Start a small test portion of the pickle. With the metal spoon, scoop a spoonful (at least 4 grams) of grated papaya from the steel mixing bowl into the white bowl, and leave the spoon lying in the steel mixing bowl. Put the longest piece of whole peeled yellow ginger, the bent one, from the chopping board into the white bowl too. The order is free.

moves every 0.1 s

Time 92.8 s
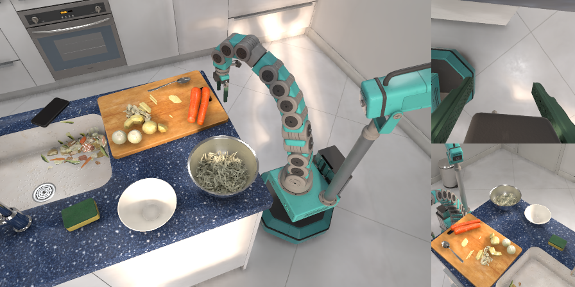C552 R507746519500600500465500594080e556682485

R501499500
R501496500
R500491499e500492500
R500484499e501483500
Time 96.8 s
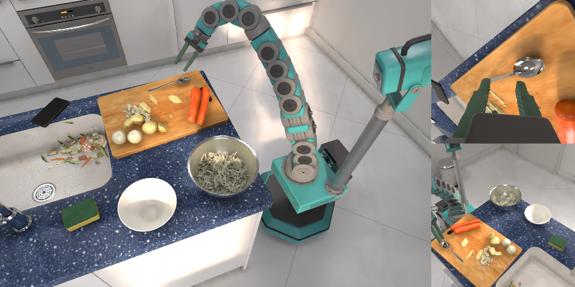C552 R462685494444581484577544453034e550655482

R481503488473533495500
R481503488473532495500
R482504490475529495500
R485503492479524496500
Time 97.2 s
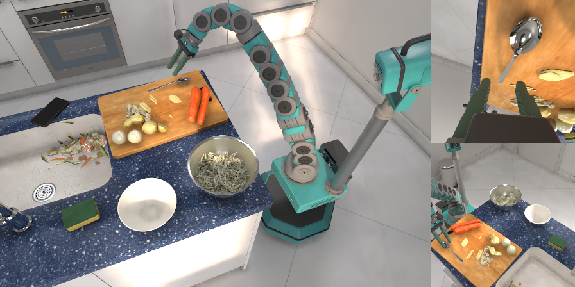C552 R453687490442579479548512413034e543658482

R490501494485517498500
R494500496491511499500
R498499498496506499500
hold
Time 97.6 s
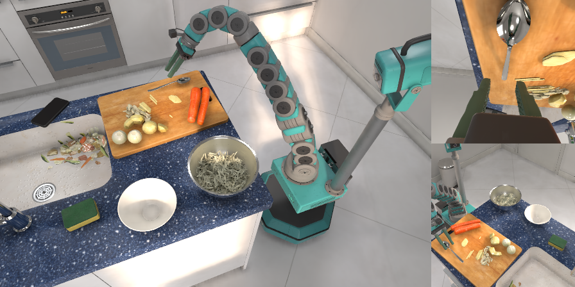C552 R450687488441578479534500406034e541660482

R501498500500500501500
hold
R501499500
R499503499
